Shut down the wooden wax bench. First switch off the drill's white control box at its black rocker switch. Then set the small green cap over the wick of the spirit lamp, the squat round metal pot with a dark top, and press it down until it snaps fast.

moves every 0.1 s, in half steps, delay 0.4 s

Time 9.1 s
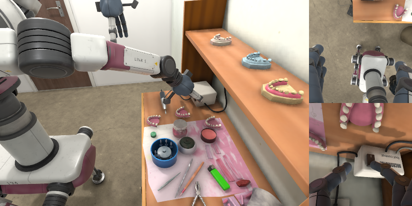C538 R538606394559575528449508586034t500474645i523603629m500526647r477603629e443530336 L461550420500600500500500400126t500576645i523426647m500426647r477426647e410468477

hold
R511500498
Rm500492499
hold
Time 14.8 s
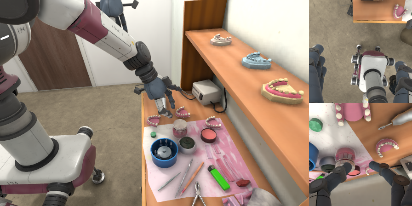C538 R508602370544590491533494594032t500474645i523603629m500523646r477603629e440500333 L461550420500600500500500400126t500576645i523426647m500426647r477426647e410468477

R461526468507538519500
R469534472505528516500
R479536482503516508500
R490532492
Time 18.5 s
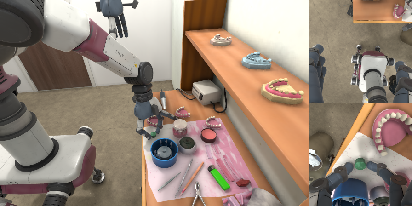C538 R492618357514598484576500564023t500478645i523603629m500518646r477603629e443507325 L461550420500600500500500400126t500576645i523426647m500426647r477426647e410468477

R500484500t500518492i500494505m500472485r500494505
R502470499t500520491i500494505m500471484r500494505
R505456497t500520491i500494505m500471484r500494505
R516446492500496500500i500494505r500494505
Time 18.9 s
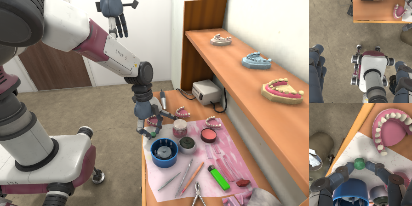C538 R492618357514598484576500564019t500480645i523603629m500516647r477603629e443507325 L461550420500600500500500400126t500576645i523426647m500426647r477426647e410468477

R532442483502492499500i500493505r500493505
R555454471502488499500i500493504r500493504
R573470462502486499500
R581488456502486499500i500495503r500495503e511544472
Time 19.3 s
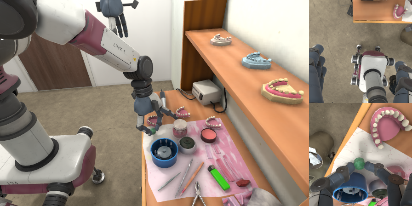C538 R493612357514598484576500565015t500481644i523596635m500514646r477596635e442503324 L461550420500600500500500400126t500576645i523426647m500426647r477426647e410468477

R581500456502486499500i500493504r500493504
R569508464501488497500
R554512473501492497500
R534514483
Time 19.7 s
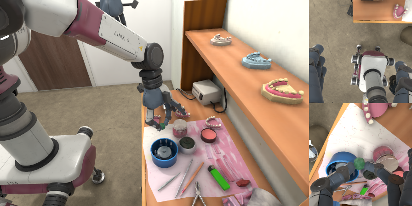C538 R504602352516598486571498571015t500481644i523587640m500514646r477587640e442502319 L461550420500600500500500400126t500576645i523426647m500426647r477426647e410468477

R519516488
R508510495
hold
hold
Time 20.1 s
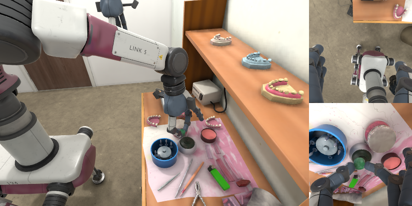C538 R518603344517598489565497576015t500481644i523581644m500514646r477581644e444513317 L461550420500600500500500400126t500576645i523426647m500426647r477426647e410467477

hold
R501502502
R503504501
R503506501
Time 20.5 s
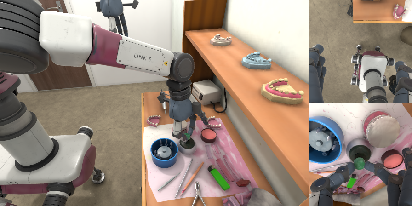C538 R521605342518598489565497576015t500481644i523581644m500514646r477581644e445517318 L461550420500600500500500400126t500576645i523426647m500426647r477426647e410467477

R503508501
R503508501
R503508501
R500508500
R500508500
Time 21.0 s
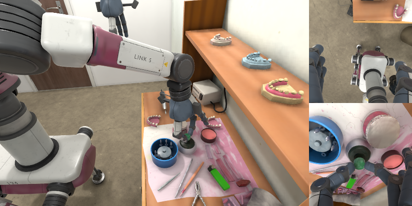C538 R521606342518598489564497576015t500481644i523581644m500514646r477581644e445518318 L461550420500600500500500400126t500576645i523426647m500426647r477426647e410467477

R500508500
R500508500
R502506499
R500508500
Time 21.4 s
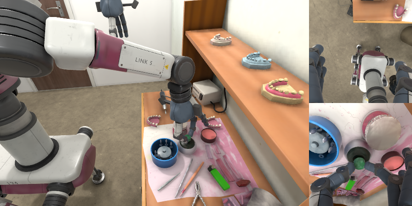C538 R522607343518598489564497576015t500481644i523581644m500514646r477581644e445519319 L461550420500600500500500400126t500576645i523426647m500426647r477426647e410467477

R500510500
R500510500
R499512498
R499514498
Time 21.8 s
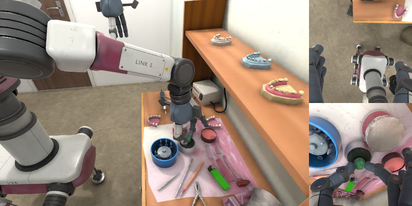C538 R522609343518598489564497576015t500481644i523581644m500514646r477581644e445520319 L461550420500600500500500400126t500576645i523426647m500426647r477426647e410467477

R499516498
R500500500500500500500
hold
hold
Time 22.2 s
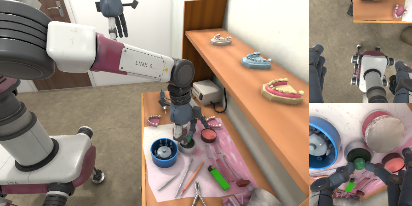C538 R522609343518598489564497576015t500482644i523581644m500514645r477581644e445521320 L461550420500600500500500400126t500576645i523426647m500426647r477426647e410467477

hold
hold
hold
Le504508507
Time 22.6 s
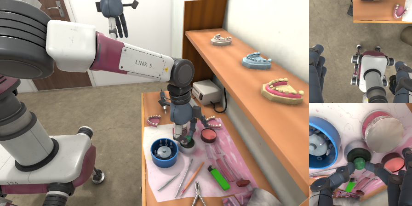C538 R522609343518598489564497576015t500482644i523581644m500514645r477581644e445520319 L461550420500600500500500400126t500576645i523426647m500426647r477426647e410468477

R499504498 Le514528522
Le521546534
Le526554534
Le525554529
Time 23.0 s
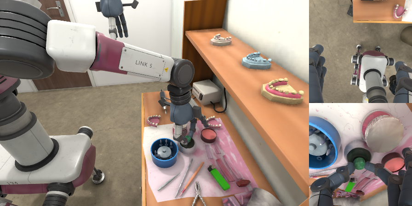C538 R522609343518598489564496576015t500482644i523581644m500514645r477581644e445520319 L461550420500600500500500400126t500576645i523426647m500426647r477426647e410467477

Rt500515495i500499500m500477490r500499500 L502502499t500496500i500504500m500504500r500504500e520548525
Rt500505498m500492497 L510510496t500495500i500505500m500505500r500505500e521538511
R500506500t500499500i500501500m500501500r500501500 L521518492501498497500t500495500i500505500m500505500r500505500
Rt500498500i500501500m500502500r500501500 L535528488501498494500t500496500i500504500m500504500r500504500
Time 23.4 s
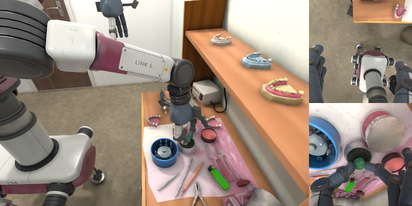C538 R522609343519598489565496576015t500482644i523581644m500514645r477581644e445520319 L461550420500600500500500400126t500576645i523426647m500426647r477426647e414476483

R500500500t500497500m500503500 L543536482502498492500t500495502i500503501m500503501r500503501
R500494500t500496500m500503500 L556546479501496487500t500499500i500501500m500501500r500501500
R499486498t500486500i500510494m500514500r500510494 L565554476502492485500t500496501i500502500m500502500r500502500e533520465
R496470498t500488500i500516490r500516490 L571560474503492479500t500500499i500500499m500500499r500500499e537524461
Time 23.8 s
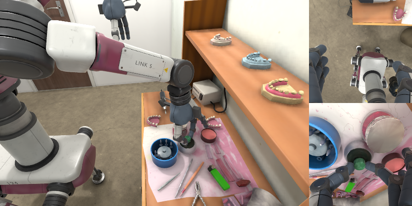C538 R522609343518598489564496576018t500480644i523581644m500516646r477581644e445520319 L464553419501600500501500400121t500570645i523432647m500432647r477432647e418483485

R489454497t500492501i500516489r500516489 L575564472504490476500t500496500i500502500m500502500r500502500e538522451
R474438495 L577564473504490472500t500502499i500499500m500499500r500499500e533520451
R458434493i500504496r500504496 L572560476504490472500e530520450
R461452494t500499500i500503497r500503497 L556546484504492476500e524518459
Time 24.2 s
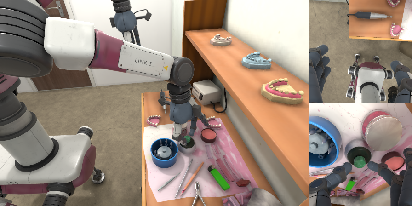C538 R522607343518598489564496576034t500472644i523586642m500524646r477586642e445519319 L476563415510599503505502400115t500567646i523434647m500434647r477434647e425486478

R471474495 L539532490503494482500e516516476
R476486496m500501501 L531524493500494486500e510510482
R476486496i500505496r500505496 L525522491501494487500e512514481
R476486496 L523524483501498487500e522570510
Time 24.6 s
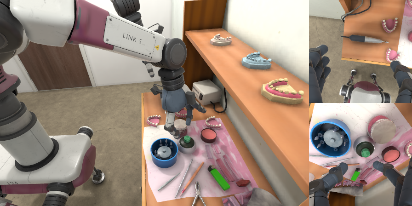C538 R515595341519598489564496576046t500467645i523595635m500531646r477595635e442505313 L492576410527596507512504401116t500567645i523434647m500434647r477434647e433491467

R476486496 L529526486502496485500e528652541
R477488498i500504497r500504497 L547534499503490479500e523688533
R476488496i500504496r500504496 L556540503505486474500e511666503
R481492496i500504496r500504496 L560546493505486471500e503640479
